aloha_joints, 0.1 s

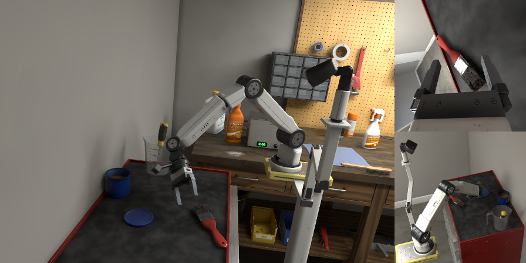R joints -30 44 89 61 62 -62, 487 388 75, -35 69 -63, 67 -29 -69, 68. Camera 399 1307 617, 7 -94 -32, -99 -11 8
[-0.525, 0.772, 1.549, 1.064, 1.088, -1.084, 1.00]

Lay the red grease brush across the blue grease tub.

[-0.570, 0.715, 1.583, 0.921, 1.041, -1.202, 1.00]
